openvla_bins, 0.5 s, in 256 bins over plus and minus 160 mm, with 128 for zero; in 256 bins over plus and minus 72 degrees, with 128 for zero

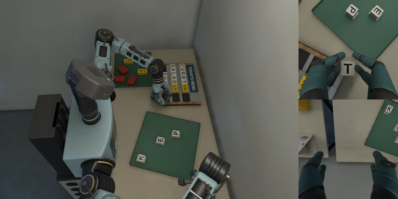R 181 323 834, 0 60 80, -8 -79 60, 112, tips 19 -66 131, 19 66 131, -19 66 131, -19 -66 131. L 73 13 1344, 17 83 54, -89 36 -29, 15, tips 19 17 129, 19 -14 129, -19 -25 131, -19 23 131. Base. Camera 1162, 0 -60 -80

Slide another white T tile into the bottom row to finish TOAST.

128 128 128 128 128 128 255 128 128 128 128 128 128 128 128 128 128 128 128 151 96 158 128 87 73 35 128 128 128 128 128 128 128 128 128 128 128 128 128 128 128
